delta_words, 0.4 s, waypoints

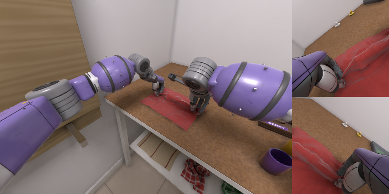R 203 328 378, 0 100 0, 69 0 72, 0, tips 16 40 123, 22 51 125, 5 47 125, -13 47 121. L 59 352 518, 2 100 2, -70 3 -72, 6, tips 18 -47 122, 21 -68 125, 4 -69 125, -12 -68 122. Base. Head 17 35. Camera 366, 0 58 81, 100 0 0

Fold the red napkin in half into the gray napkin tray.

R right 0t504532483i497478489m501488493r500501500 L left 1 down 2 tipaway 0 close 6t501495497i500511501m500513500r500511500 B500500500
